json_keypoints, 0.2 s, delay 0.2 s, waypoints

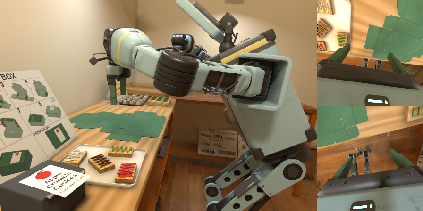R 361 -237 236, 0 0 -100, 0 -100 0, 110. L 545 251 184, 0 -15 -99, 4 -99 15, 110. Base. Camera 287 994 326, 13 -97 -22, -99 -15 5
{"right": {"points": [361.0, -237.3, 355.8, 361.3, -172.3, 235.9, 361.3, -302.3, 235.8]}, "left": {"points": [545.3, 269.0, 302.3, 547.8, 187.2, 193.0, 542.7, 315.7, 174.1]}, "base": [0.0, 0.0, 0.000]}

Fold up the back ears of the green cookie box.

{"right": {"points": [361.1, -237.3, 354.4, 361.2, -172.2, 234.5, 361.1, -302.2, 234.4]}, "left": {"points": [553.0, 234.4, 313.5, 552.1, 167.3, 194.7, 552.2, 297.3, 192.4]}, "base": [0.0, -0.3, 0.000]}
